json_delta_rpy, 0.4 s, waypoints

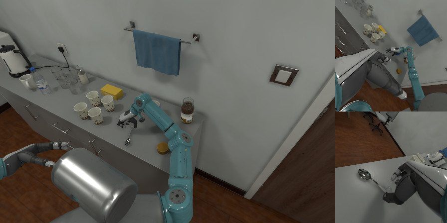R 662 -111 47, -2 1 -100, 32 95 0, 13, tips 17 28 107, 18 67 108, 6 44 74. L 366 111 335, -15 -96 -25, -90 3 43, 96, tips 15 12 123, 21 -106 124, 4 -106 125. Camera -50 -167 857, 68 -17 -71, -27 -96 -3

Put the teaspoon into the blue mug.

{"right": {"position": {"x": 1.4, "y": 0.1, "z": -29.9}, "rotation": {"roll": 1.9, "pitch": -0.9, "yaw": 0.1}, "thumb": {"thumb_x": 0.5, "thumb_y": 1.5, "thumb_z": -1.0}, "index": {"index_x": -0.2, "index_y": -0.1, "index_z": 0.2}, "middle": {"middle_x": 0.0, "middle_y": -0.4, "middle_z": -0.1}}, "left": {"position": {"x": -0.3, "y": -0.3, "z": 0.2}}}
